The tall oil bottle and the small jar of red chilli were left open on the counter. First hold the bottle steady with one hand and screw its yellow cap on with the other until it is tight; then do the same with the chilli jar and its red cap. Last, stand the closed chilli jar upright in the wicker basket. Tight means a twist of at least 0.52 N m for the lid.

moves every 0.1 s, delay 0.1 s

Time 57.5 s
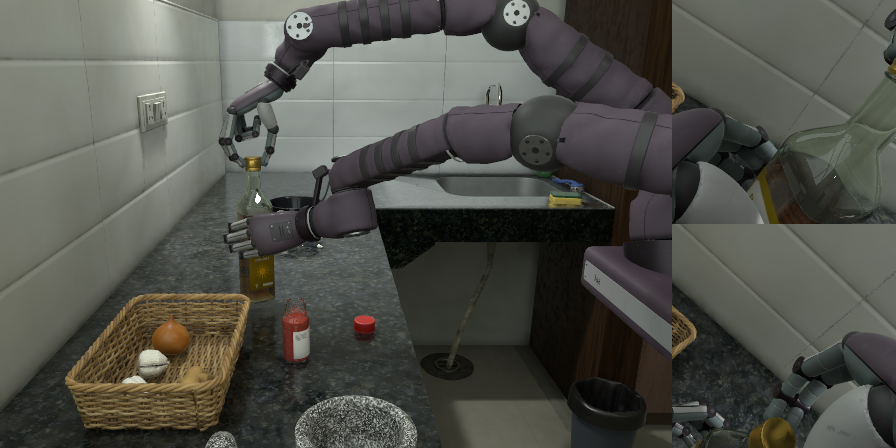C516 R461547521500600500401500486024t514523639i524562640m505561640r491533565l478532558e576484505 L461583522459538583589499545055t515493640i522423641m505422640r488422636l473427620e570523436

R502498499500516500500r500501497l500501497
R502499499500520500500
R502498500500523500500t507536487r500501497l499501497
R502498500501525500500
R502498500501527500500m500481491r500501498l499501498 Lm499513496l499500500
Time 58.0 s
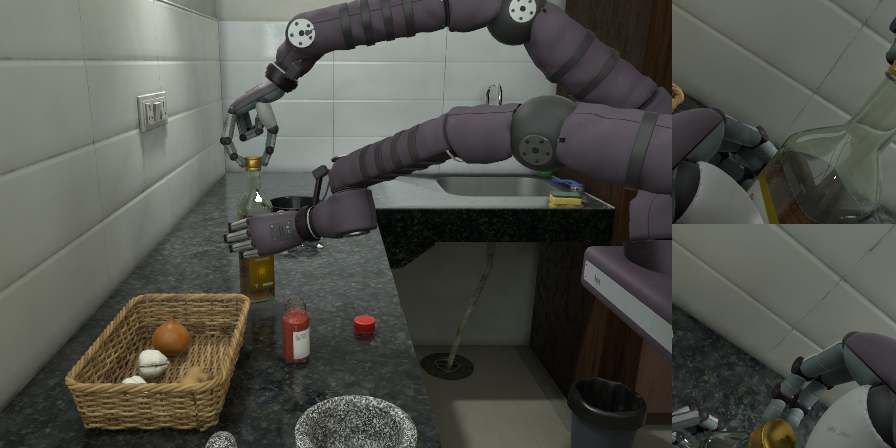C516 R461546521500600499400500508023t510523639i525561640m505561641r491534560l478534554e576482499 L461583522459538583589499545055t515493640i522423641m505422640r488422636l473427620e570523436

R502498500501528500500
R501498499501528500500t514535488r500502499
R502498500501528499500e489514468
R502498499501527499500t518535487m500481490l500501500
R502498499501526500500
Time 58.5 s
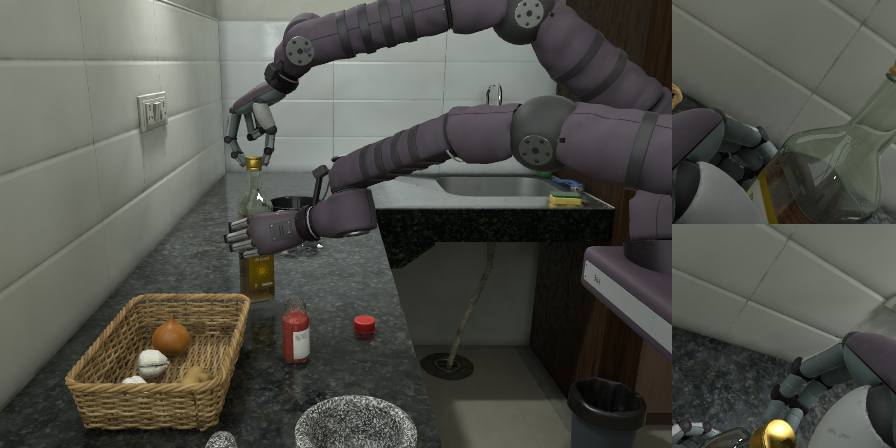C516 R461547521500600499410500544021t505524639i525560640m505561641r491537558l477535552e575482486 L461583522459538583590499544055t514493640i522423641m504422640r488422636l472427620e570523436

R502498498501521500500t520534488i495482493m500482491
R501498496500513500500t515531489i495478491m500492497
R501498496500506500500t512527490i495473489m500499502
Rt512519494i496479493m500502503r500500499l500500499
Rt512516495i496481493m500503502
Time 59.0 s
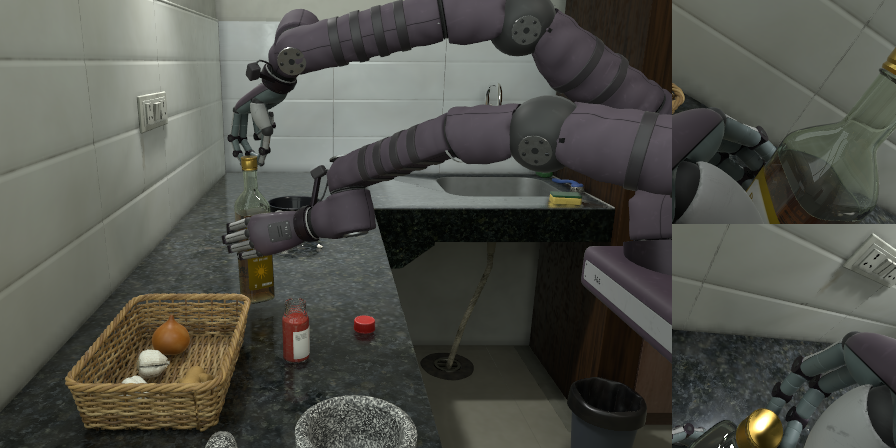C516 R462546522500600500425500566009t512530638i525563641m505544634r491537557l477536552e572487479 L460583521459538583589498545055t516492640i521423641m504422640r488422636l472427620e570524436

Rt512515496i496482494
R500496496t511513497m501503502l500500501
R500482496i496481493r500500501
R500469496i497485494
R500468496t506516496i497484495m500499500
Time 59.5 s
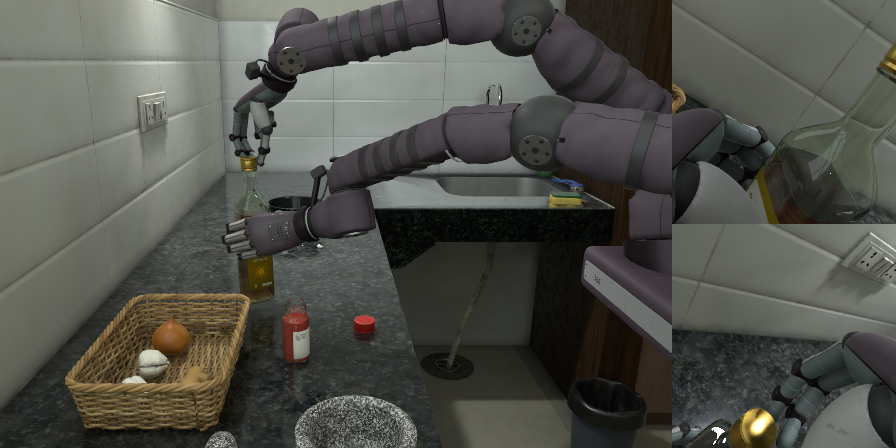C516 R462546522500600500426500567011t517528639i524559641m506548637r491537557l477536552e572487479 L460583521459538583589498545055t516492640i521422641m504422640r488422636l472427620e570523435

Rt498510497i500494499 Li499524494m501514496
Rt494492502i502505503m500506503r500495513l501496511
Rl502495508
Rt497493502r500497508l501497507
Rr500500502l500500502
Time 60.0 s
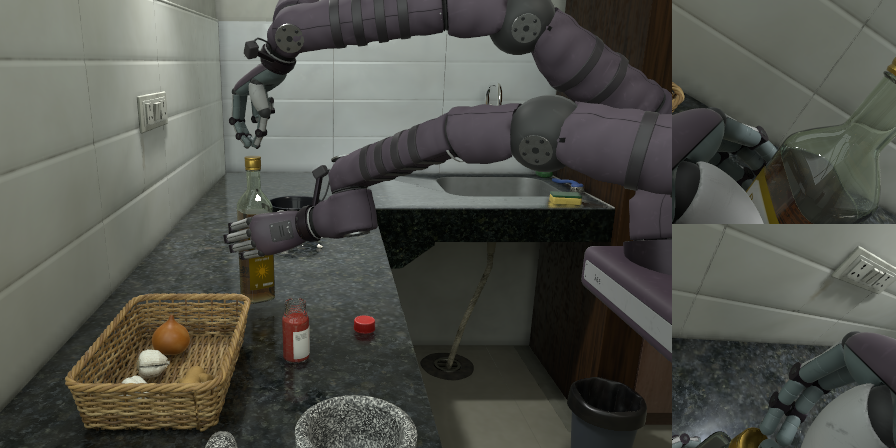C516 R462538522500600500426500567005t516533638i524553640m506553640r491532568l478532560e572486480 L461583522459538583589499545055t515493640i522423641m505422640r488422636l472427620e570523436

hold
L502497498500500500500
hold
hold
hold
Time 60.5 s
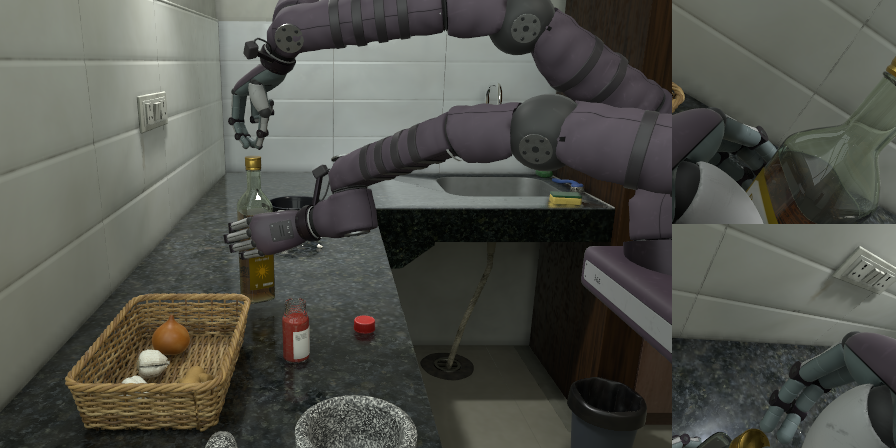C516 R462538521500600500425500567009t515530639i524554640m506554640r491532570l478532562e572486481 L461583522459538583589498545055t514493640i521423641m505422640r488422636l472427620e570523436

hold
L502497498
hold
hold
hold
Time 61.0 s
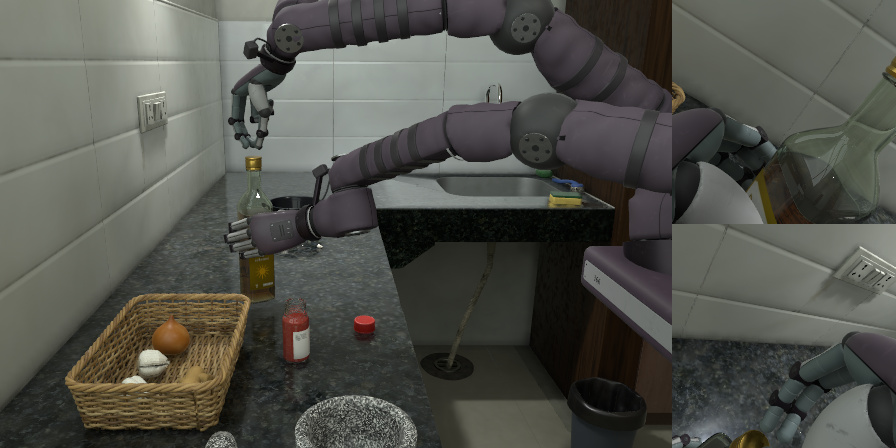C516 R462538521500600500425500567009t515530639i524554640m506554640r491532570l478532562e572486480 L461582522459539583589498545055t514493640i521423641m505422640r488422636l472427620e570523436

Rt500494500i500506500m500506500 L501499499t499473496i499516496m500510497r500504499
Rt500482500i500518500m500518500 L501500499t500491499i500506499m500504499r500501500
Rt500474500i499522500m500526500 Lt500501500i500499500m500499500r500499500l500499500
Ri500520500 Lt500503500i500497500m500497500r500497500l500496500
Lt500504500i500495500m500495500r500495500l500494500
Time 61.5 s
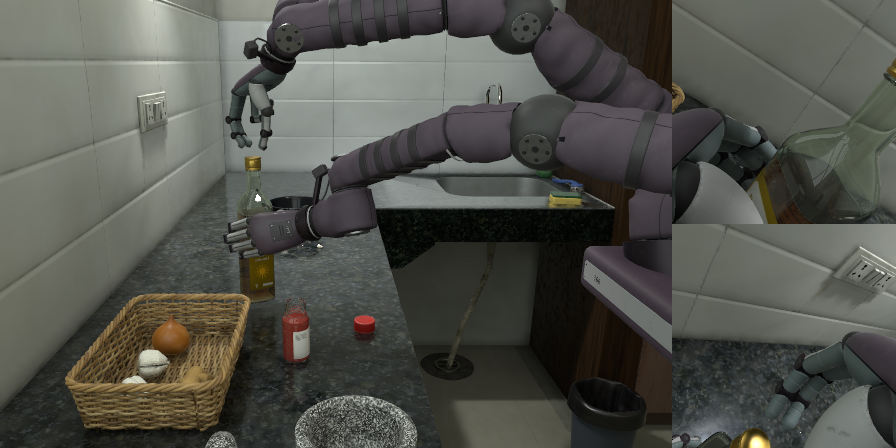C516 R462538521500600500425500567044t515513640i524571640m506572640r491532570l478532562e572486480 L461582522459538583589498545058t514494640i521422641m504421640r488421636l472426620e570523436

R503499498500499500500 L503499496t500517499i500484500m500484500r500485500l500481500
R511497490500494497500i500501500 L509497482t501514499i500487500m500488500r500488500l500485500
R520495481500488494500 L516493465t501508500i500493500m500494500l501491500
R530498472499481492500 L520490446499500499500t501500500l501495500
R535506466498476491500 L520491433498499497500
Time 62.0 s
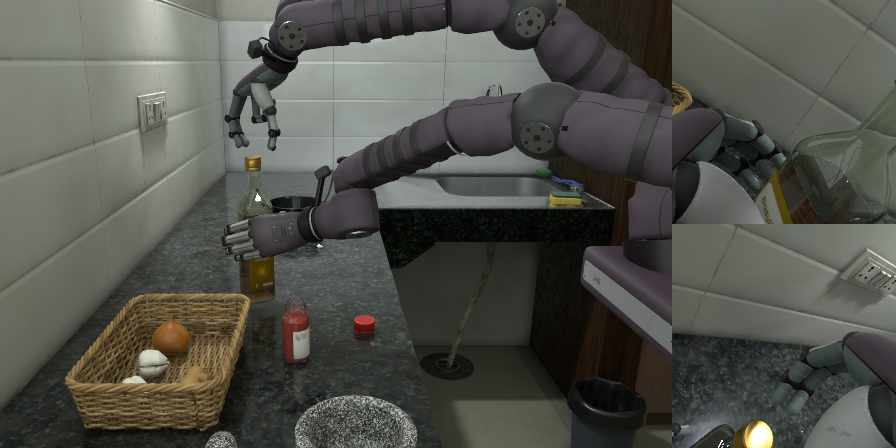C516 R464538519503600500422502562064t515503639i524582640m506582640r491532570l478532562e575483480 L462582517459539582589499545088t515510639i521407641m504407640r488407636l472408621e570517433

R537520466496474491500 L519494426497499496500t500499500l500498500
R535533468495475493500 L520498423497498497500
R533542473494477496500 L524502423
R531547476494479498500 L527505423499498499500
R531549478494481500500 L532508425501498500500
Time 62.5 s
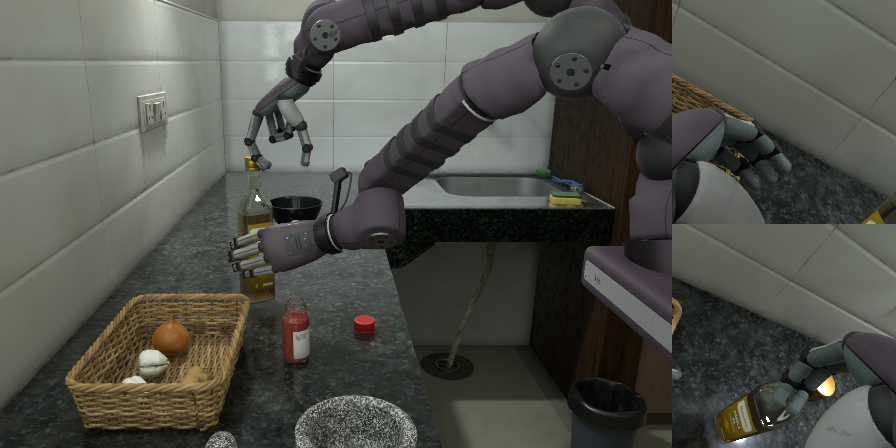C516 R479547506514599498406514532064t515503639i524582640m506582640r491532570l478532562e585471482 L471580488458543580588497547087t515509640i521407641m504408640r488407636l473404621e568497412

R531550479495483501500 L535512428502498501500
R532550481495484502500 L538520434502499502500
R532550482496484503500 L539527441503499504500
R533550483497485504500 L534536453504500504500
R533550482498485505500 L527541465505501505500
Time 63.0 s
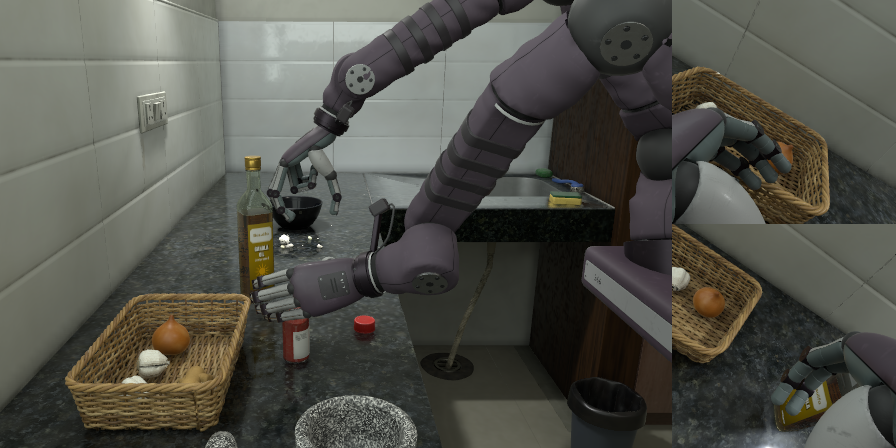C516 R491568498514599495401514505064t515503639i524582640m506582640r491532570l478532562e590467489 L484587459455541580587498550087t515509640i521407641m504408640r488407636l473404621e568492389

R533549483499485505500 L518541476504502504500
R533549483499485506500 L510536483504502503500
R532546484500485506500 L505523490
R530543486501486506500 L502512494501501501500
R527538487502488505500
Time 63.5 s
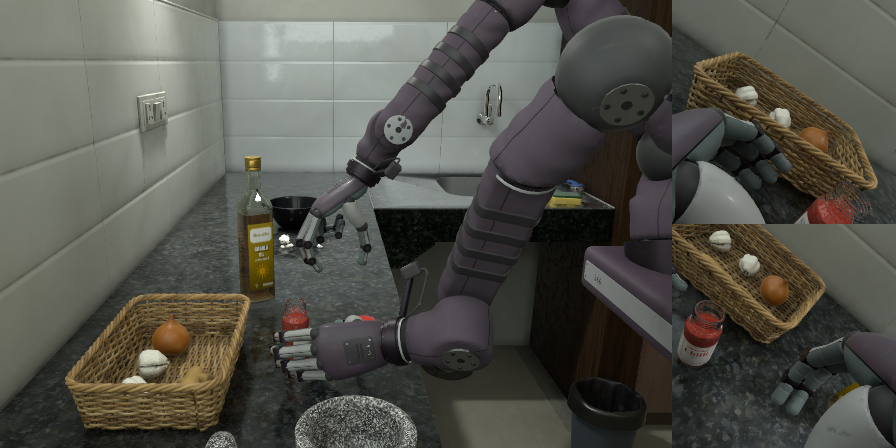C516 R504589490507600496402507483064t515503639i524582640m506582640r491532570l478532562e590468496 L491602448455534583588500548087t515509640i521407641m504408640r488407636l473404621e563505380

R524534489502489505500
R520528490502491504500
R516523492502492504500 L501499500
R510514494
R506507498
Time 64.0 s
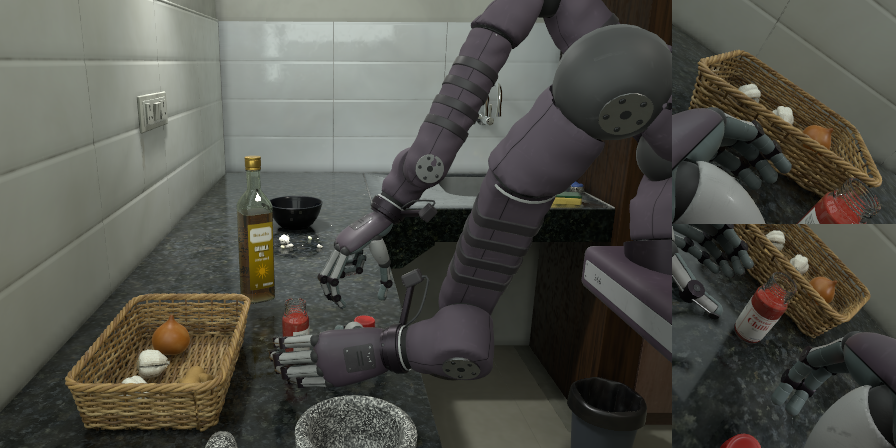C516 R513603486501600500405501468064t515503639i524582640m506582640r491532570l478532562e586471499 L491603447455534583588500548087t515509640i521407641m504408640r488407636l473404621e562506380

hold
hold
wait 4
R500499500 L500500500
hold
hold
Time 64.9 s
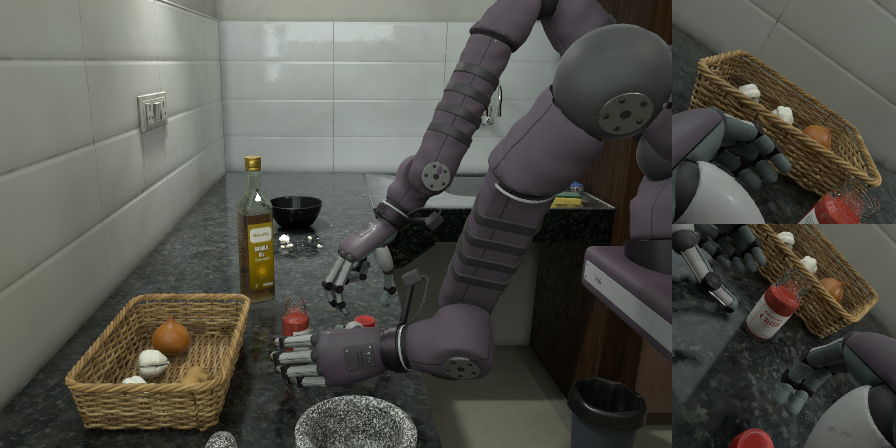C516 R514605486500600500406500466064t515503639i524582640m506582640r491532570l478532562e586472500 L491603447455534583588500548087t515509640i521407641m504408640r488407636l473404621e562506380

L501499500
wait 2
R501508500t500511500i500488500m500488500 L496500509t500495500i500505500m500505500r500505500l500505500
R501517500 L491501517
R501523500500499500500t500509500i500488500m500488500 L488502523t500495500i500505500m500505500r500505500l500505500
R501521500t500505500i500488500m500488500 L488502523t500495500i500505500m500505500r500505500l500505500
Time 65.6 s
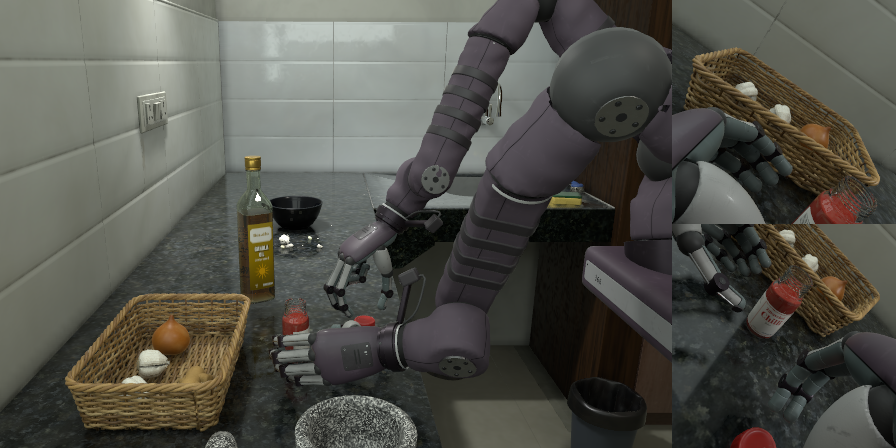C516 R514608486500600500406500466046t515511639i524572640m506572640r491532570l478532562e584473500 L490603450455534583588500547079t515505640i521411641m504412640r488411636l473409621e562507382

R501514499i500488500m500488500 L490502520t500495500i500505500m500505500r500505500l500505500e496508519
Rt500499500i500499500m500495500 L492501517t500496500i500505500m500505500r500505500l500505500
Rt501508499i499497498m500497498r500500499l500500499 L494500510t500496500i500505500m500505500r500505500l500505500
Rt502524495i498491496m500492495r500500496l500500497 Li500505500m500505500r500505500l500505500
Rt503534491i497485494m499486493 Lt500497500i500505500m500505500r500505500l500505500
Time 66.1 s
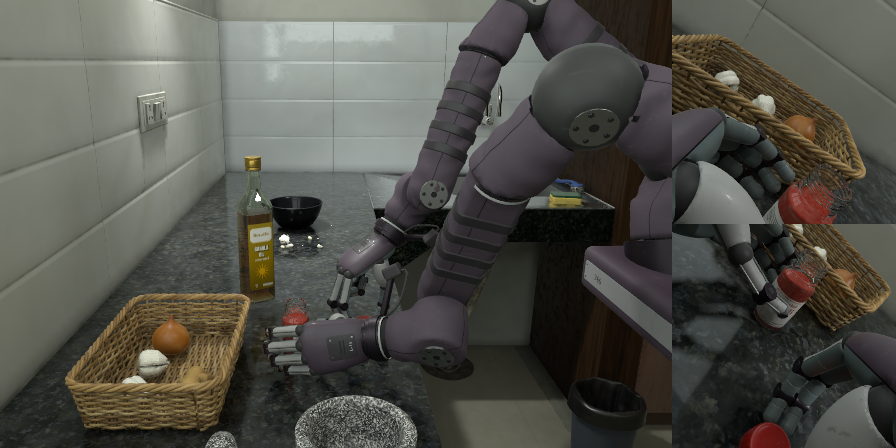C516 R513613485499600500406500465034t515513640i524562640m506562640r491532570l478532562e580477500 L486604458455534583588500547065t515498640i521419641m504419641r488418636l473416621e560509388

Rr500500496l500500497 L501499500t500497500i500505500m500505500r500505500l500505500
Rt504535491i497480494m500482494r500501496l500501497 Lt500497500i500506500m500505500r500505500l500505500
R501498500l500501497 Lt500496500i500506500m500505500r500505500l500505500
R498485497t503535490r500501497l500501497 Lt500496500i500506500m500505500r500505500l500505500
R494469493r500501497l500501497 Lt500496500i500506500m500505500r500505500l500505500
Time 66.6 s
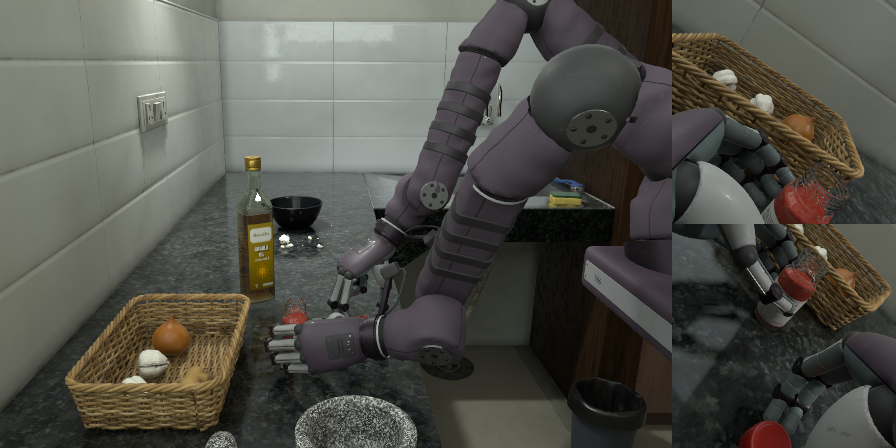C516 R513613486499600500406500465031t515515639i524561641m506561640r491533563l478533557e580477500 L485604459455534583588500547050t515493640i521428641m504428640r488427636l473425621e560509389

R482454485500499500500 Lt500496500i500506500m500505500r500505500l500505500
R471446477r500501497l499501498 Lt500496500i500506500m500499500r500505500l500505500
R463445471501498500500 Lt500496500i500506500r500505500l500505500
R459446466 Lt500494499i500504498m500503499r500506500l500505500
R459455463501498500500i496481492m499483492r500502499l500502499 Lt501480497i499511496m500508498
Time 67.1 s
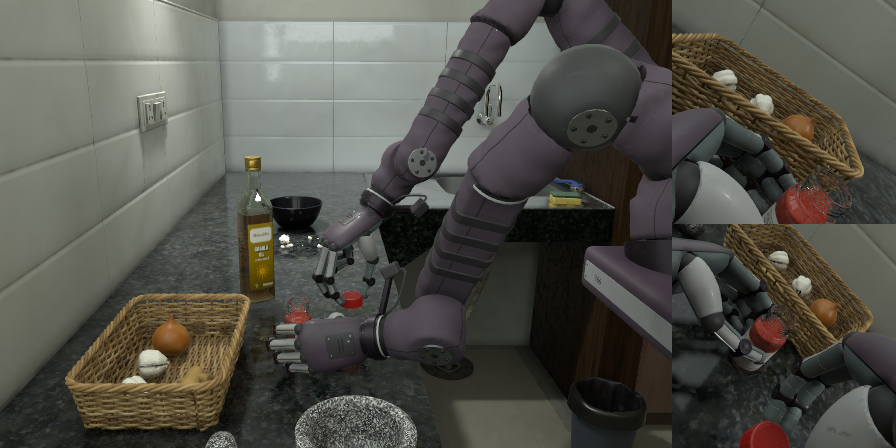C516 R505596479500600500407500464030t515515639i525561641m507561640r491534559l477534553e587470495 L485604459455534583588500548041t515489640i521435642m504430641r488435636l473433621e560509389

R460467460500497500500 Lt502467492i498518493m500511497r500504499
R464482461500496500500 Lt502464491i498519493m500509497r500505498
R468494464499495501500 Lt502463490i499522492m500511497r501506498l500503500
R477504473499496501500 Lm500512496
R485510483499497500500 Lt502463489m500513496r501505498l500503500
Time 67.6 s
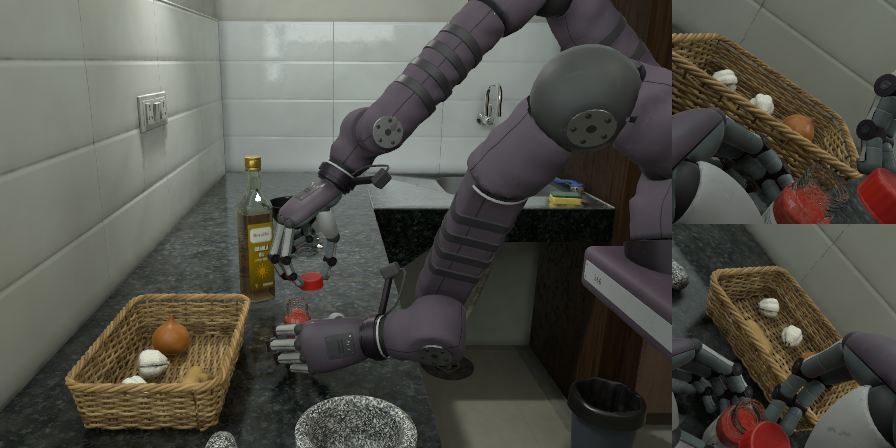C516 R488584464500600501409500460030t515515639i524561641m506561640r491536558l477536552e584473485 L485604458455534583588500548036t516485639i521436641m504434640r487437636l473437621e560509389

R493509491 Lt502462489i498523492l500502500
hold
hold
R501499500500500501500 Lt502461489i499524491m501514496l500502500
hold
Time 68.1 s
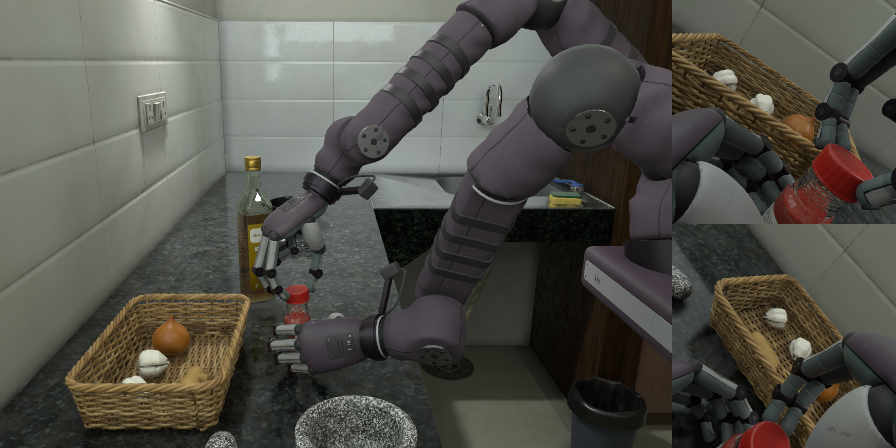C516 R484587459500600500410500457030t515515639i524561641m506561640r491536558l477536552e580477484 L485604458455534583588500548036t517485640i521436641m504434641r488437636l473441621e560509389

hold
hold
hold
hold
hold
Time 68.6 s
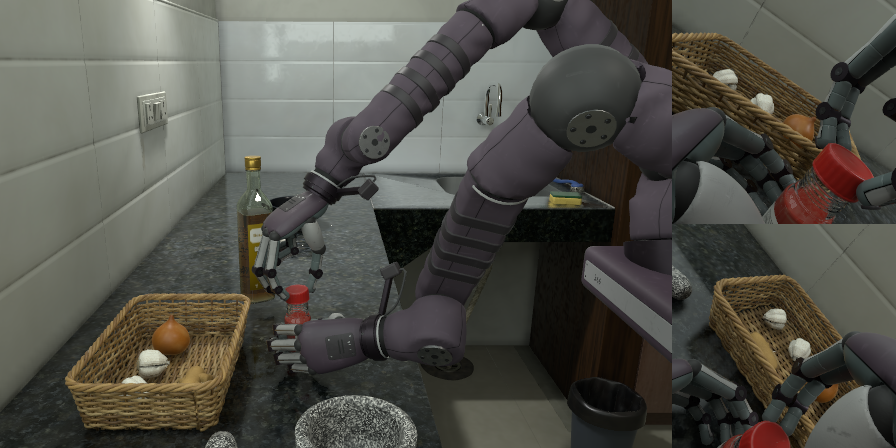C516 R484587459500600500410500457030t515515639i524561641m506561640r491536558l477536552e580477484 L485604458455534583588500548036t517486640i522436641m505435641r488437636l473442621e560509389

hold
R501500499
R501502497500499500500
R501503497500492500500
R501503498500485500500
R501502499500480500500
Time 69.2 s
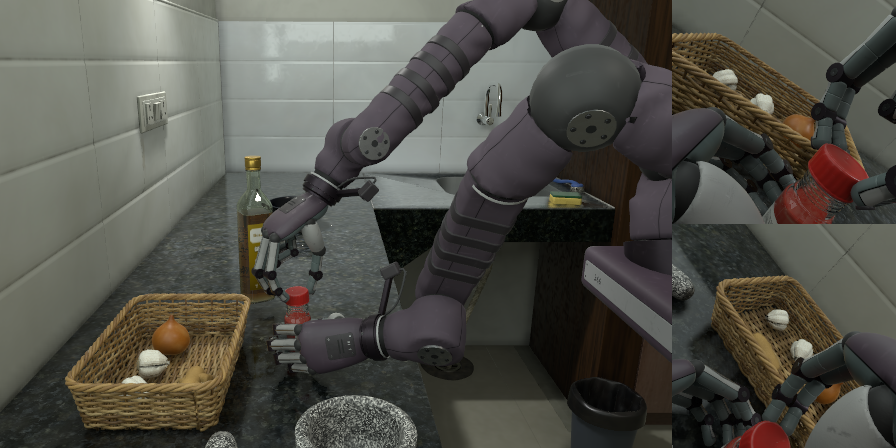C516 R484588458500600500411500455030t515515639i524561641m506561640r491536558l477536552e579477484 L485604458455534583588500548036t517486640i522436641m505435641r488437636l473442621e560509389

R502501499499479500500
R502501499499481500500
R502501501499484500500
R501503501499489500500
R501504500
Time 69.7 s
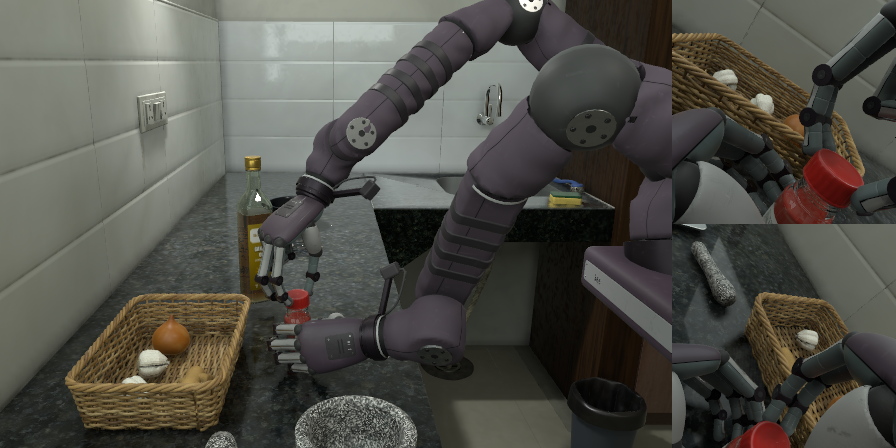C516 R485589458500600500426500432030t515515639i524561641m506561640r491536558l477536552e575483499 L485604458455534583588500548036t517486640i522436641m505435641r488437636l473442621e560509389

R501505499
hold
hold
Lt502460488i498525491m500515495l500501500
R501500500
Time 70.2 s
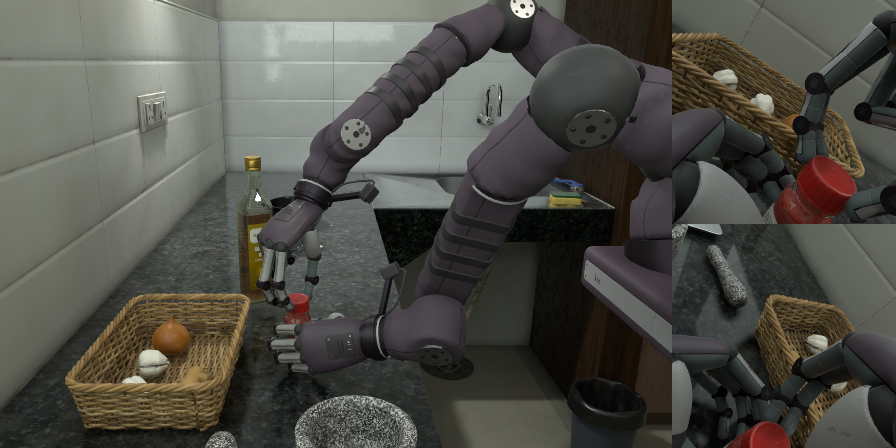C516 R485591458500600500430500429030t515515639i524561641m506560640r491536558l477536552e574485502 L485604458455534583588500548035t517486640i522436641m505435641r488438636l473442621e560509389

hold
hold
hold
hold
hold
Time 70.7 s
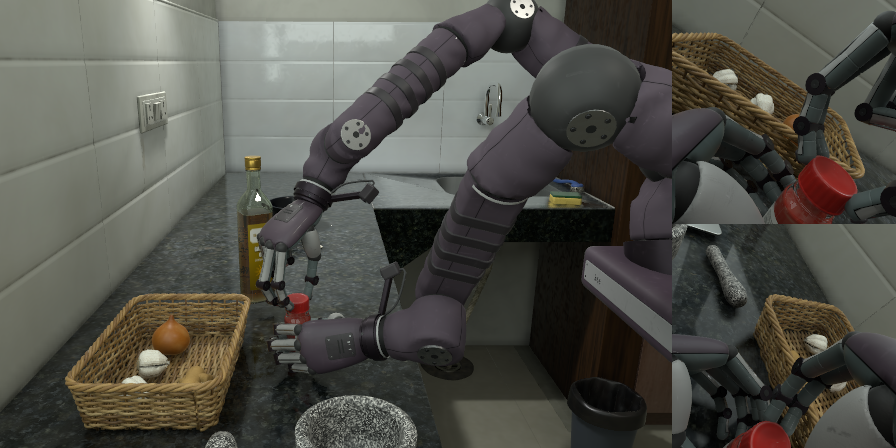C516 R485591458500600499430500429030t515515639i524561641m506560640r491536558l477536552e574485502 L485604458455534583588500548035t517486640i522437642m504435642r488438635l473443621e560509389

Re499503503
Re499505509
Re499506513
Re498508516
Re498508517
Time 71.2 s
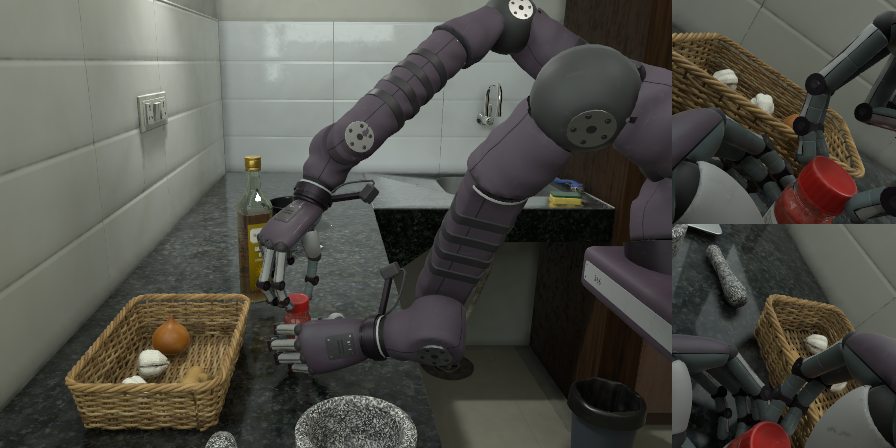C516 R485591458500600500430500429030t515515639i524561641m506560640r491536558l477536552e574486504 L485604458455534583588500548035t517486640i522437642m504435642r488438635l473443621e560509389

R501500500500505500500e500503508
R501500500501515500500e504490486
R501501499500524500500
R502501499500530500500
R501501500500533501500
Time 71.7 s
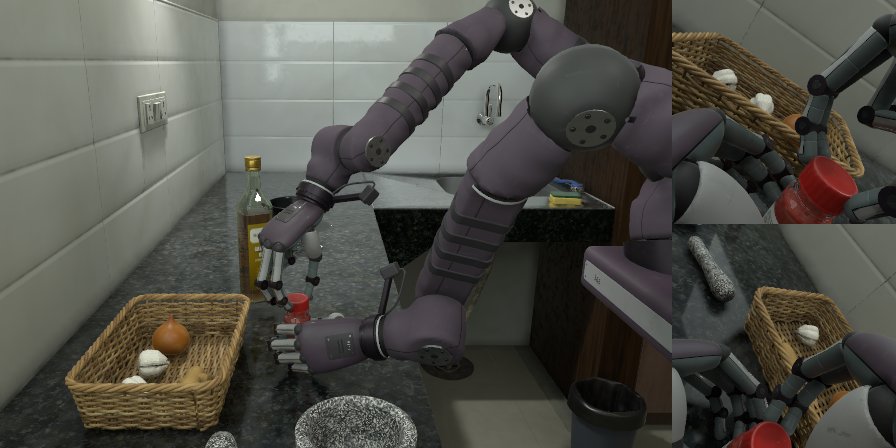C516 R485591458501600500421500439030t514515639i524560641m506560640r491536558l477536552e575484503 L485604459455534583588500547035t517486640i522437642m504435642r488438635l473443621e560509389

R501500502501535501500
R501500502501536501500
R501500503501537501500
R501500503502545500500
R501500503502553500500e523536395
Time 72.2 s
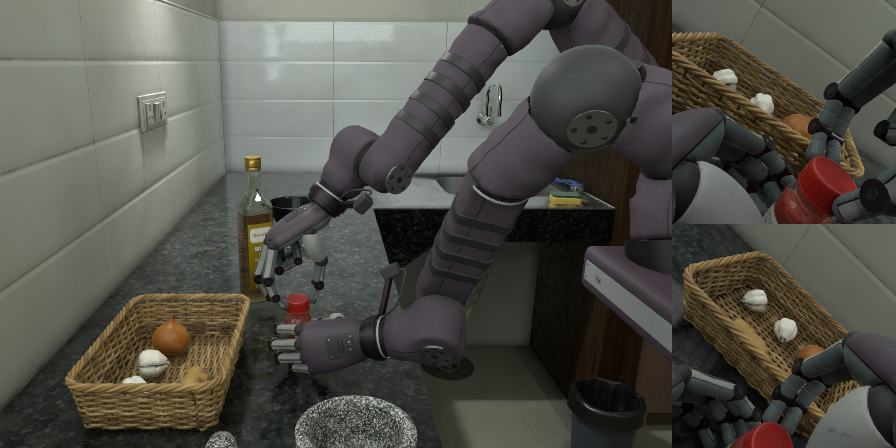C516 R485591459500600499401500483030t512515639i524560640m506561640r491536558l477536552e581478469 L485604458456534583588500547035t517486640i522437642m504435642r488438635l473443621e560510389

R502499501502560501500t507536490m499483493
R503499501502563501500
R503499500501564501500
R503499499501564501500e494551469
R504499499501563500500e480540494
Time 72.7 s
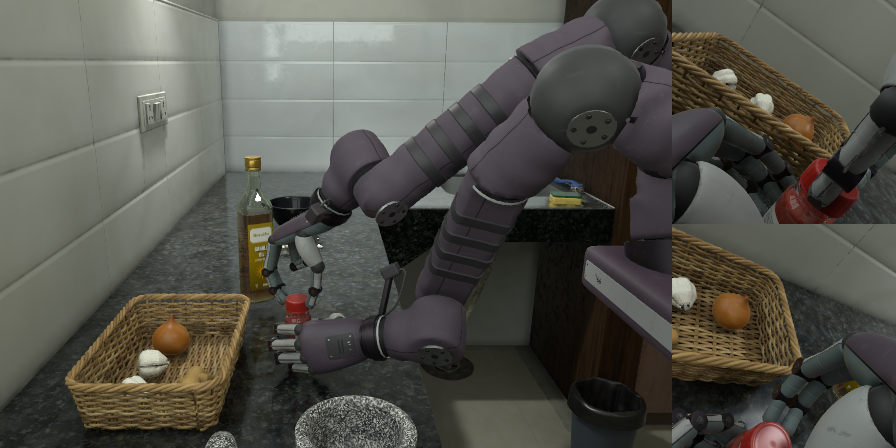C516 R485591460499600499421500561030t515515639i524560640m506560640r491536558l477536552e589495432 L485604458455534583588500547035t517486640i522437642m504435642r488438635l473443621e560509389

R504499500501563500500e469535512
R504499500501564500500e461539523
R504499500500560500500e457545528
R504499499500543500500e467536524
hold
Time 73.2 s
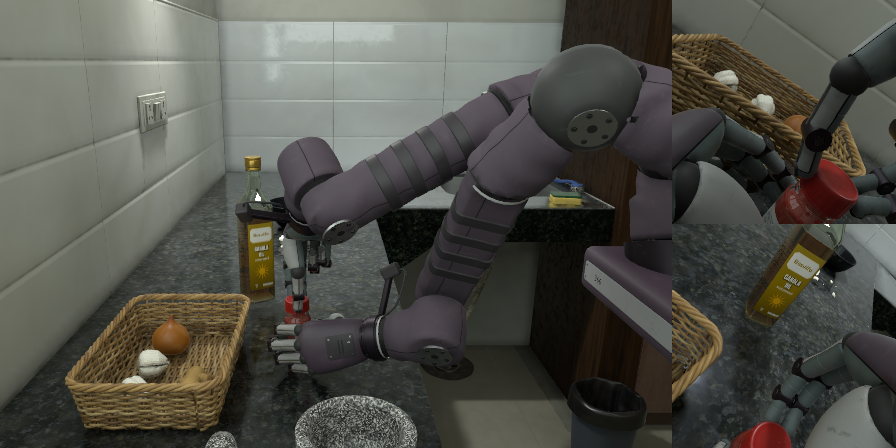C516 R485591460498600501499499600030t515515639i524560640m506560640r491536558l477536552e578511434 L485604458455534583588500548035t517486640i522437642m504435642r488438635l473443621e560509389

R503498499499509499500
hold
hold
Rt502537489m500484493
Rt501519497i498490497m500492497
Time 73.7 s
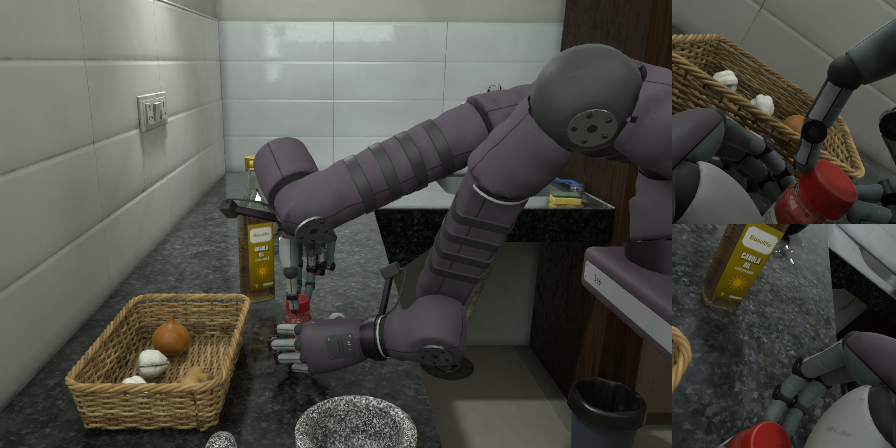C516 R486591460499600502520498598030t516515639i524560640m506560640r491536558l477536552e574516438 L485604458455534583588501547035t516486640i522437642m504435642r488438635l473443621e561509389

Rt501500500i500499500m500499500
R501499500t500498500i500502500m500502500 Lt503459488m500515494r500503499
Rt500497500i500504500m500504500
Rt500493500i500512500m500512500r500499503l500498502
Rt499495500i499512500m500513500r500497507l500498505
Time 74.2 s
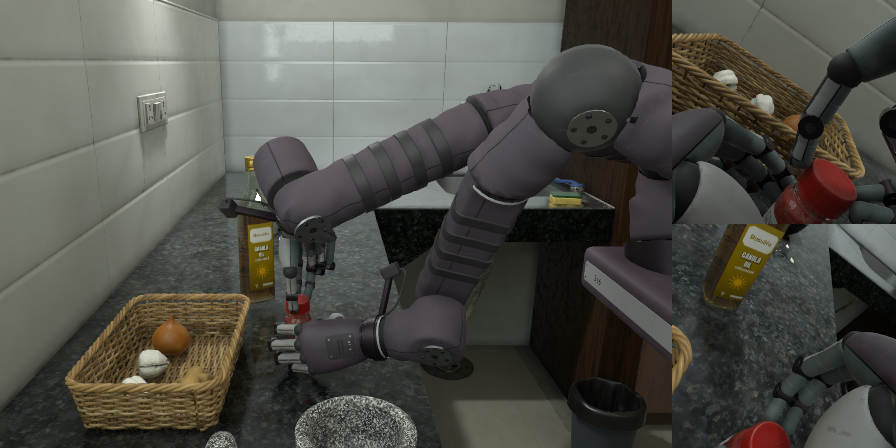C516 R486591460500600501520499598036t516512640i524563641m506563640r491536558l477536552e573516438 L485604458455534583588500547035t517486640i522437642m504435642r488438635l473443621e560509389

R501499501500489501500t499500500i500507500m500507500r500496508l500498505
R500499501500470501500t499503500i500501500r500498507l500499506
R500499500500452501500t500503500i500499500r500499505l500498505
R500499500500442500500l501498504
R500499500501438501500r500500502
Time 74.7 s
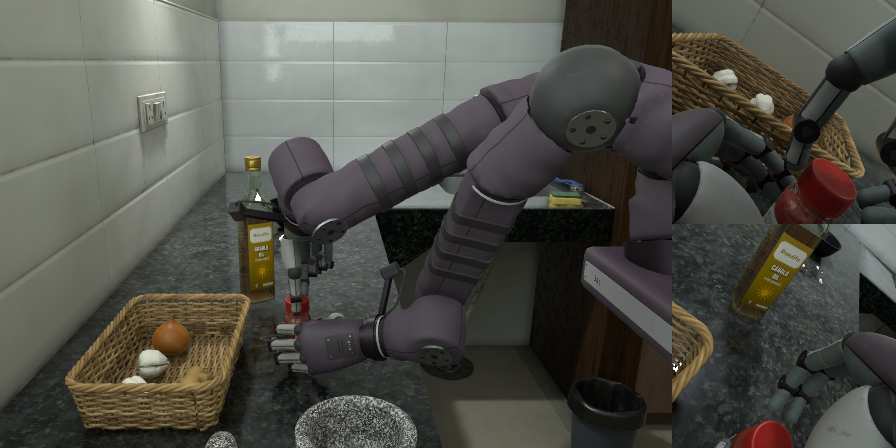C516 R485592460499600500493500600049t515510640i524574641m506573640r491532568l477533560e579510434 L485604458455534583588500547035t517486640i522437642m504435642r487438635l473443621e560509389

R500499500501437501500l500500501
R501500499500436501500
R502500499500436501500
R502500499500436501500
R503501499499437501500
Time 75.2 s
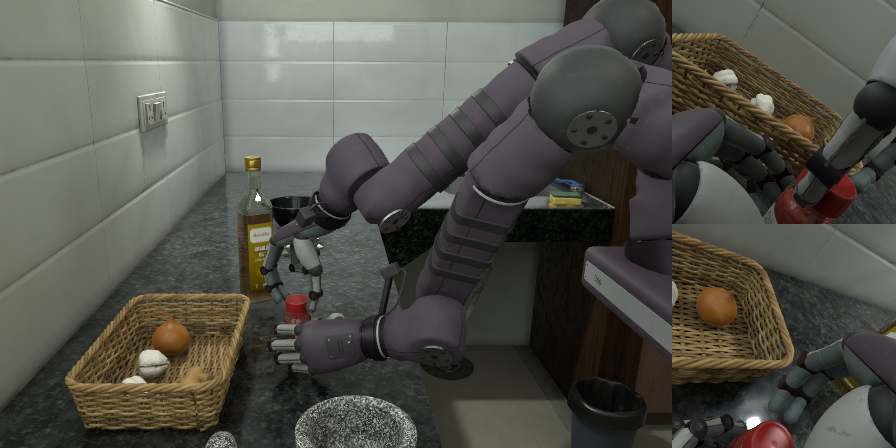C516 R485592459499600500417500556048t515510640i524573641m506573640r491532570l478532562e589492436 L485604458455534583588500547035t517486640i522437642m504435642r487438635l473443621e560510389

R502500499499442501500
R502498499498453502500
R501496499498462502500
R501497499498467501500
R500498500499470501500
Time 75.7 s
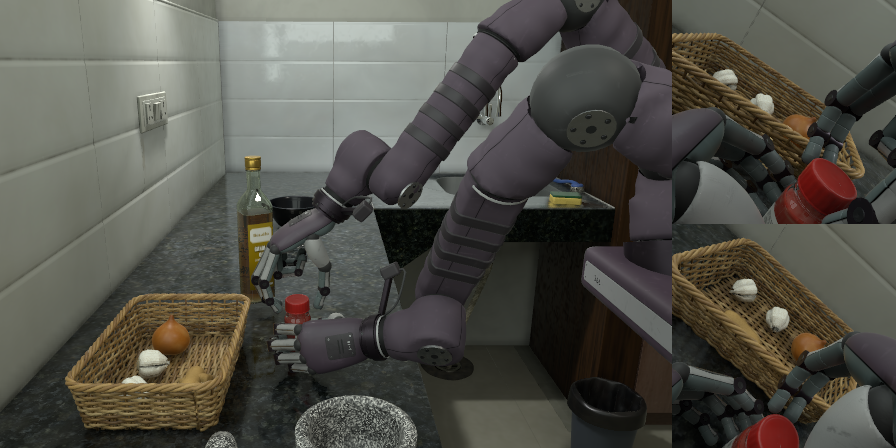C516 R486593459500600499402499483048t515510640i524573641m506573640r491532570l478532562e582478467 L485604458455534583588500548035t517486640i522437642m504435642r487438635l473443621e560509389

R500497501499472501500
R500496501499475501500
R500495502499476501500
R499495502499477501500
R499496503499478501500e491540565
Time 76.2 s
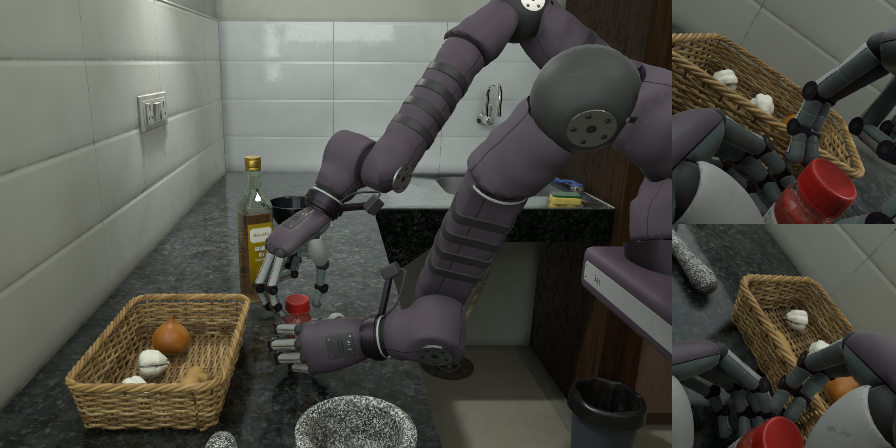C516 R486593458500600499416499445048t515510640i524573641m506573640r491532570l478532562e576482501 L485604458455534583588500548035t517486640i522437642m504435642r487438635l473443621e560509389

R499496503498484501500e494531543
hold
R501498500499496500500
R502499499
hold
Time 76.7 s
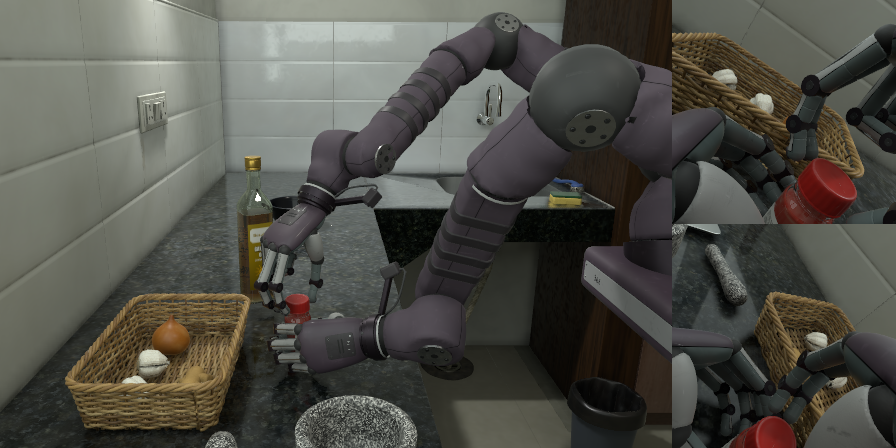C516 R485592459499600498429498429048t515510640i524573641m506573640r491532570l478532562e574492518 L485604459455534583588500548035t517486640i522437642m504435642r487438635l473443621e560509389

hold
R502499500t500510500i500489500m500490500
R502500500t500511500i500488500m500488500
R502500500500501500500t500510500i500487500m500488500
Rt500504499i499497499m500498499
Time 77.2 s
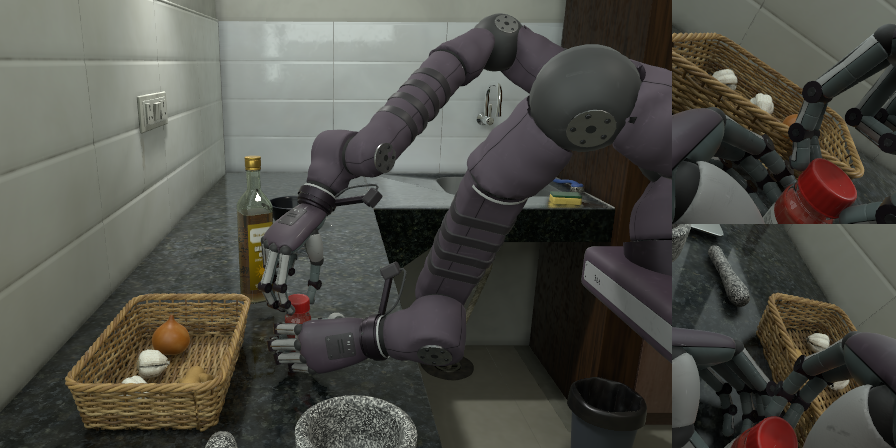C516 R486592459499600498430498429034t515516640i524565641m506565641r491532570l478532562e574493519 L485604459455534583588500547035t517486640i522437642m504435642r487438635l473443621e560509389

Rt501519495i498492496m500493495r500500497l500500498
R502500500500501500500t503533491i497486494m500487493r500500496l500500497
R502500500500507500500t503535489i498483493m500484493
R502500499501515500500t502526493i498486495m500487495r500501496l500501497
R502500498501520500500t502522495i498488496m500488496l500501497
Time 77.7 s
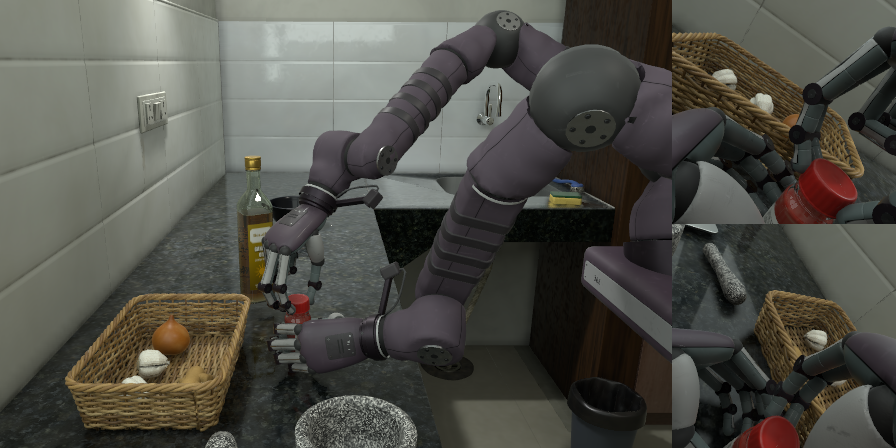C516 R486593459500600497427498432030t515519639i524564640m506565640r491532566l478532559e575491517 L485604459455534583588500547035t517486640i522437642m504435642r487438635l473443621e560510389

R502500499500523500500t503526494i497487496m500487495r500501497l500501497
R501500500500524500500t504530492i497485495m499485494r500501497l500501497
R501500501500524500500t504533490i497484494m499483493r500501497l500501497
R501499501501524500500r500501497l500501497
R501500501501528500500r500501497
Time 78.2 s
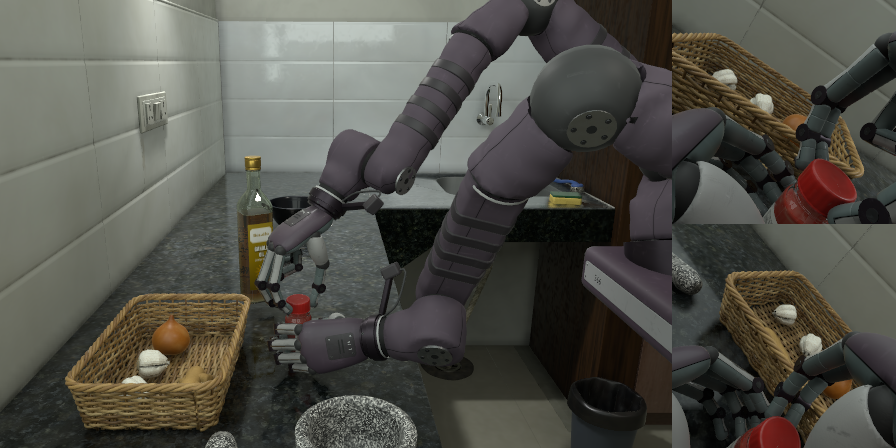C516 R486593458500600497409498459030t515519639i523564640m505565640r491534560l478534554e578479491 L485604459455534583588500547035t517486640i522437642m504435642r487438635l473443621e560510389

R501500501502535500500r500501498l500501498
R501499500502541501500 Lt504458488i497525490r500502500
R501499500502548501500
R501498499502555501500e523541405
R501498499502561500500
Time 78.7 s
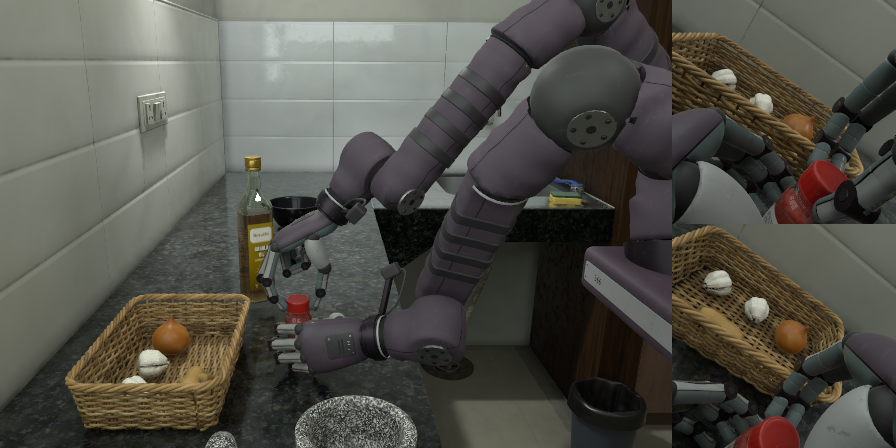C516 R486593459498600498401499513030t515519639i523564640m505565640r491535558l477535552e585481454 L485604459455534583588500547035t517486640i522437642m504436642r487438636l473443621e560510389

R501498499502565500500
R502499499502566500500e496550463 Lr501503500
R502500498501566500500e481540490
R502500499501561500500
R502499501501554500500
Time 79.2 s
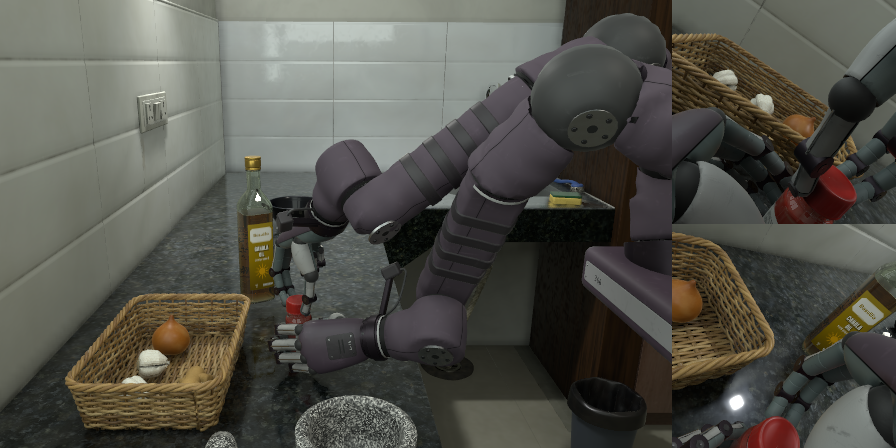C516 R485593458498600500451499587030t514519639i523564640m506565640r491535558l477535552e588499431 L485604458455534583588501547035t517486640i522438642m504436642r488438636l473443621e560509389

R503499501501545499500 Lr500504499
R503498501500538499500
R503498501500531499500t512533490r500501499l499501500
R503499501500525499500
R503499501500518499500t516533489m499481492 Lt507458487i498523490r500507498
